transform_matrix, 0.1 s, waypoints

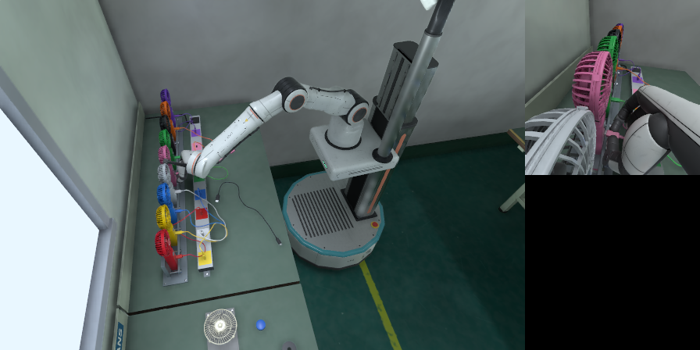R 836 -3 61, 47 -10 -88, -23 -97 -1, 0, tips 23 53 153, 26 80 156, 9 64 89, -15 61 79, -31 60 72. Base. Camera 688 956 1137, -15 -62 -77, -97 25 -1
matrix: 0.853 -0.230 0.469 0.836 -0.207 -0.973 -0.102 -0.003 0.480 -0.010 -0.877 0.061; gripper: 0.000; thumb: 0.023 0.053 0.153; index: 0.026 0.080 0.156; middle: 0.009 0.064 0.089; ring: -0.015 0.061 0.079; little: -0.031 0.060 0.072
base: 0.000 0.000 0.000

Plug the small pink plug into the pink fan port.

matrix: 0.853 -0.230 0.469 0.842 -0.206 -0.973 -0.101 -0.003 0.479 -0.010 -0.878 0.061; thumb: 0.028 0.076 0.141; index: 0.031 0.057 0.142; ring: -0.015 0.062 0.079; little: -0.030 0.059 0.074
